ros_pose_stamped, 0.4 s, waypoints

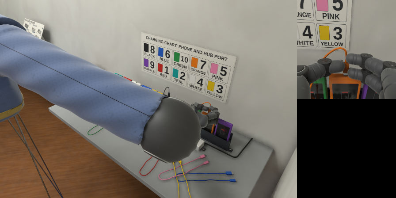R 859 -527 1039, 99 6 -12, 6 -100 -1, 3, tips 0 -15 158, 15 8 161, -15 13 160. Base. Camera 39 -950 1661, 58 61 -54, 73 -69 1
pose: {position: {x: 0.8593, y: -0.5270, z: 1.0394}, orientation: {x: -0.748, y: -0.018, z: -0.663, w: 0.026}}
gripper: {position: 0.0028}
thumb: {thumb_x: 0.0000, thumb_y: -0.0148, thumb_z: 0.1583}
index: {index_x: 0.0152, index_y: 0.0081, index_z: 0.1611}
middle: {middle_x: -0.0152, middle_y: 0.0129, middle_z: 0.1602}
base: {forward: 0.0000, left: 0.0000, turn_left: 0.000}

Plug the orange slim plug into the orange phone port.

pose: {position: {x: 0.8618, y: -0.5273, z: 1.0349}, orientation: {x: -0.748, y: -0.018, z: -0.663, w: 0.025}}
gripper: {position: 0.0000}
thumb: {thumb_x: 0.0000, thumb_y: -0.0041, thumb_z: 0.1521}
index: {index_x: 0.0152, index_y: -0.0010, index_z: 0.1547}
middle: {middle_x: -0.0152, middle_y: 0.0029, middle_z: 0.1551}
